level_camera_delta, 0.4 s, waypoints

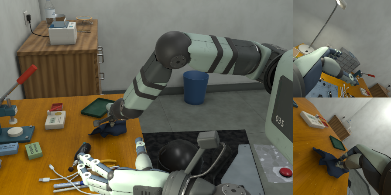R -128 570 963, -12 94 33, -28 -35 89, 0, tips 12 31 106, 14 46 106, 5 37 58, -9 34 51. L -55 295 406, -45 -3 89, 89 -4 45, 81, tips 13 10 103, 18 -89 104, 3 -89 105, -11 -90 102. Camera 628, 0 44 90, 100 0 0

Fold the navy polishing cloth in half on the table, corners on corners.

R511517464500500500500t501510497i501491497m500500501r500500500 L500500500
